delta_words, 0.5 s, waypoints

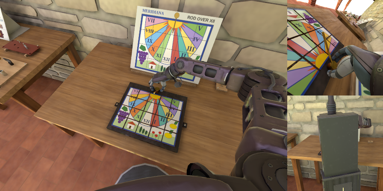R 71 552 418, -1 100 -5, -96 0 27, 35, tips 13 16 105, 20 63 106, 5 63 105, -8 34 55, -18 33 49. Base. Camera 1431, 0 83 56, 100 0 0

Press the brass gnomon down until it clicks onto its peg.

R left 17 up 20 away 7 tipaway 0 open 1t500500500i500500500l500500501 B500500500
